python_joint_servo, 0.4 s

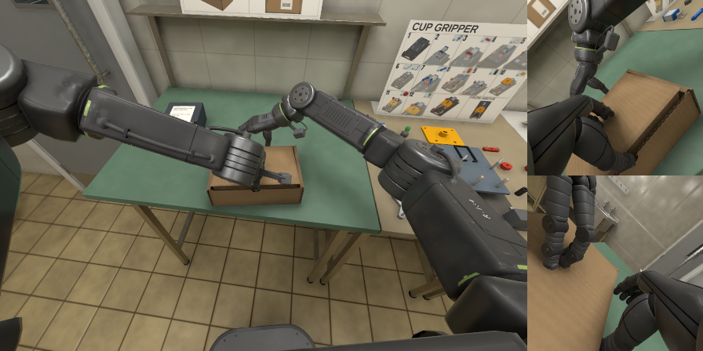R joints 71 20 -71 58 114 -61 -64, 609 -7 912, 2 26 -97, 7 96 26, 71, tips 13 -3 104, 18 81 105, 3 81 105, -10 81 102, -23 81 90. L joints 109 18 -118 119 53 -65 103, 467 -16 938, 4 -1 -100, -98 21 -4, 66, tips 13 -12 106, 16 -89 104, 2 -93 103, -11 -83 102, -23 -81 89. Torso joints 695. Base. Camera 129 -5 1360, 63 -5 -77, -7 -100 0
right.servo_j([1.243, 0.352, -1.246, 1.008, 1.983, -1.058, -1.109])
right.gripper.move(0.071)
right.move_thumb(0.013, -0.003, 0.104)
right.move_index(0.018, 0.081, 0.105)
right.move_middle(0.003, 0.081, 0.105)
right.move_ring(-0.010, 0.081, 0.102)
right.move_little(-0.023, 0.081, 0.090)
left.servo_j([1.906, 0.312, -2.052, 2.069, 0.925, -1.134, 1.791])
left.gripper.move(0.066)
left.move_thumb(0.013, -0.012, 0.106)
left.move_index(0.016, -0.089, 0.104)
left.move_middle(0.002, -0.093, 0.103)
left.move_ring(-0.011, -0.083, 0.102)
left.move_little(-0.023, -0.081, 0.089)
torso.move(0.695)
base.move(0.000, 0.000, 0.000)

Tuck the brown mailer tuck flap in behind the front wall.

right.servo_j([1.245, 0.353, -1.246, 1.010, 1.984, -1.059, -1.107])
right.move_thumb(0.012, -0.002, 0.104)
right.move_little(-0.024, 0.082, 0.089)
left.servo_j([1.918, 0.320, -2.039, 2.051, 1.009, -1.112, 1.731])
left.gripper.move(0.065)
left.move_thumb(0.012, -0.001, 0.105)
left.move_index(0.018, -0.079, 0.106)
left.move_middle(0.003, -0.079, 0.106)
left.move_ring(-0.011, -0.080, 0.102)
left.move_little(-0.023, -0.080, 0.089)
torso.move(0.694)
